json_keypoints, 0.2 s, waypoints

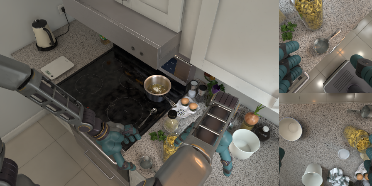R 690 -302 373, 0 0 -100, 0 100 0, 202, tips 0 -119 232, 37 116 235, 0 116 235, -37 116 235. L 529 -15 228, 36 -36 -86, -71 -71 0, 124, tips 0 77 232, 37 -75 234, 0 -75 234, -37 -75 234. Camera 162 -433 1359, 46 44 -77, 68 -73 -1
{"right": {"points": [690.2, -302.0, 493.0, 689.7, -412.6, 372.8, 689.6, -190.9, 373.2], "thumb": [0.0, -119.0, 232.1], "index": [36.8, 116.3, 234.7], "middle": [0.0, 116.4, 234.7], "ring": [-36.8, 116.4, 234.7]}, "left": {"points": [485.2, 28.0, 331.4, 477.9, -65.9, 227.9, 579.4, 36.0, 228.3], "thumb": [0.0, 77.1, 231.6], "index": [36.8, -75.1, 234.5], "middle": [0.0, -75.0, 234.2], "ring": [-36.8, -75.1, 234.4]}}

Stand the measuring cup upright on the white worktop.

{"right": {"points": [690.7, -301.8, 492.5, 690.7, -412.7, 372.5, 690.6, -191.0, 372.5]}, "left": {"points": [475.2, 32.5, 339.9, 465.8, -62.0, 236.7, 568.3, 40.5, 235.3], "thumb": [0.0, 77.2, 231.6], "index": [36.9, -74.7, 234.5], "middle": [0.0, -75.5, 234.2], "ring": [-36.9, -75.3, 234.5]}}
